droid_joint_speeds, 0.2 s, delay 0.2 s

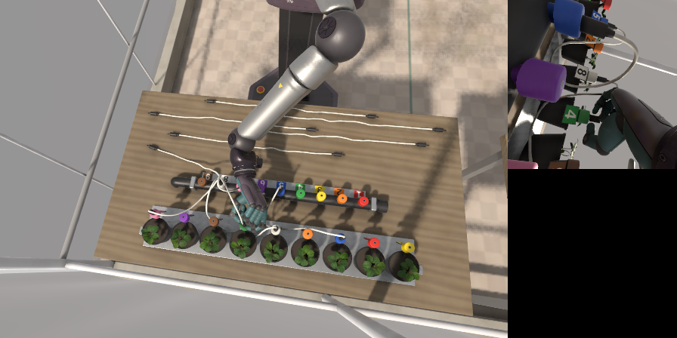R joints -15 91 -45 74 -4 -69 -21, 781 -85 116, 87 -36 -33, 44 87 23, 10, tips 17 29 106, 18 65 108, 6 43 74, -10 40 66, -21 39 60. Torso joints 800. Base. Camera 865 16 909, -30 -11 -95, -15 99 -7

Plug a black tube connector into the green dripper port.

[-0.40, -0.51, 0.04, 0.94, 0.09, 0.04, 0.18, 0.90, 0.000, 0.000, 0.000, 0.000, 0.000, 0.000, 0.000, 0.000, 0.000, 0.000, 0.000, 0.000, 0.000, 0.000, 0.000, -0.003, 0.000, 0.000, 0.00]
